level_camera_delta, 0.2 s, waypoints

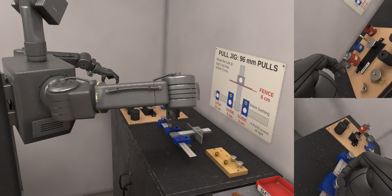R 116 478 1029, 1 100 0, -31 1 95, 7, tips 8 27 105, 16 54 106, 6 37 59, -8 34 53, -18 34 47. L -196 400 1389, 19 94 28, -94 26 -23, 53, tips 12 -6 104, 20 -72 105, 5 -72 106, -8 -34 56, -18 -33 50. Base. Camera 561, 1 33 95, 100 -2 0

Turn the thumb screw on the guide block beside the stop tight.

R500499500500501501503t506497499i496505500m500500499r500500500l500500499 L500500499500500500501t500501500i500500500m500500500l500500499 B500500500
